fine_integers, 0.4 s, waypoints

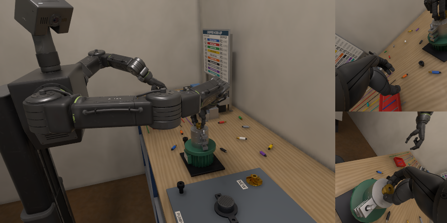R 563 -4 191, 0 0 -100, -34 94 0, 23, tips 12 21 105, 20 57 105, 5 56 105, -9 36 47, -18 35 43. L 451 271 240, 0 0 -100, -100 0 0, 38, tips 12 -14 104, 20 -65 106, 6 -65 106, -9 -34 55, -18 -33 50. Base. Camera 285 -818 604, 17 91 -37, 97 -22 -9
56285,-369,19100,-5395,30946,32,2274,1187,2127,10456,2016,5698,10482,535,5624,10499,-861,3551,4743,-1840,3497,4255,45132,27101,24028,22256,-22150,6,3802,1221,-1398,10431,2015,-6455,10568,559,-6464,10553,-857,-3384,5541,-1769,-3325,4991,0,0,0

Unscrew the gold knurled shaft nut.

56312,-367,19091,6111,30856,-129,3032,1230,1654,10414,1946,6216,10479,537,6147,10495,-899,3534,4705,-1808,3496,4245,45127,27103,24019,22255,-22150,4,3847,1229,-1391,10432,2012,-6530,10564,555,-6461,10556,-859,-3376,5469,-1827,-3328,4927,-1,-9,-2
